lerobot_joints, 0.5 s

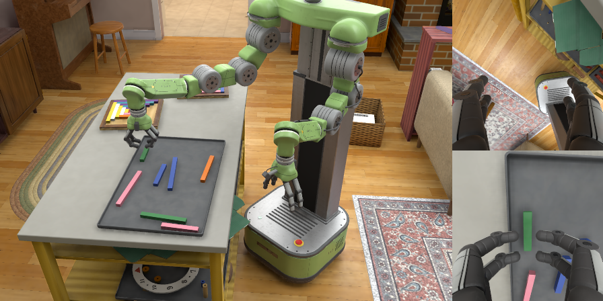R joints 12 39 43 21 133 130 -11, 652 -324 855, 0 0 -100, -67 74 0, 24, tips 18 -20 131, 18 20 131, -18 20 130, -18 -20 130. L joints 8 -24 89 49 61 -149 131, 473 256 833, 0 0 -100, -19 -98 -1, 126, tips 18 74 147, 18 -74 147, -18 -74 147, -18 74 147. Torso joints 604. Base. Camera 1432 982 1848, -57 -60 -57, -72 70 -2
{"right_j1.pos": 12.5, "right_j2.pos": 39.2, "right_j3.pos": 42.8, "right_j4.pos": 21.3, "right_j5.pos": 133.1, "right_j6.pos": 129.7, "right_j7.pos": -11.2, "right_grip.pos": 19, "right_thumb_x.pos": 18.4, "right_thumb_y.pos": -19.9, "right_thumb_z.pos": 130.7, "right_index_x.pos": 18.4, "right_index_y.pos": 20.2, "right_index_z.pos": 130.8, "right_middle_x.pos": -18.4, "right_middle_y.pos": 20.3, "right_middle_z.pos": 130.4, "right_ring_x.pos": -18.4, "right_ring_y.pos": -19.9, "right_ring_z.pos": 130.5, "left_j1.pos": 8.4, "left_j2.pos": -23.9, "left_j3.pos": 88.7, "left_j4.pos": 48.6, "left_j5.pos": 60.7, "left_j6.pos": -149.0, "left_j7.pos": 131.4, "left_grip.pos": 100, "left_thumb_x.pos": 18.4, "left_thumb_y.pos": 74.0, "left_thumb_z.pos": 146.6, "left_index_x.pos": 18.4, "left_index_y.pos": -74.1, "left_index_z.pos": 146.5, "left_middle_x.pos": -18.4, "left_middle_y.pos": -74.1, "left_middle_z.pos": 146.5, "left_ring_x.pos": -18.4, "left_ring_y.pos": 74.1, "left_ring_z.pos": 146.5, "t1.pos": 604.3, "forward.pos": 0.0, "left.pos": 0.0, "turn_left.pos": 0.0}

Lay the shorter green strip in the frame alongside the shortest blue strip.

{"right_j1.pos": 12.4, "right_j2.pos": 38.4, "right_j3.pos": 36.8, "right_j4.pos": 24.4, "right_j5.pos": 136.7, "right_j6.pos": 123.9, "right_j7.pos": -5.9, "right_grip.pos": 19, "right_thumb_x.pos": 18.4, "right_thumb_y.pos": -19.9, "right_thumb_z.pos": 130.7, "right_index_x.pos": 18.4, "right_index_y.pos": 20.1, "right_index_z.pos": 130.9, "right_middle_x.pos": -18.4, "right_middle_y.pos": 20.4, "right_middle_z.pos": 130.4, "right_ring_x.pos": -18.4, "right_ring_y.pos": -20.0, "right_ring_z.pos": 130.4, "left_j1.pos": 8.4, "left_j2.pos": -23.9, "left_j3.pos": 88.7, "left_j4.pos": 48.6, "left_j5.pos": 60.7, "left_j6.pos": -149.0, "left_j7.pos": 131.4, "left_grip.pos": 100, "left_thumb_x.pos": 18.4, "left_thumb_y.pos": 74.0, "left_thumb_z.pos": 146.6, "left_index_x.pos": 18.4, "left_index_y.pos": -74.1, "left_index_z.pos": 146.5, "left_middle_x.pos": -18.4, "left_middle_y.pos": -74.1, "left_middle_z.pos": 146.5, "left_ring_x.pos": -18.4, "left_ring_y.pos": 74.1, "left_ring_z.pos": 146.5, "t1.pos": 604.4, "forward.pos": 0.1, "left.pos": 0.1, "turn_left.pos": 0.0}
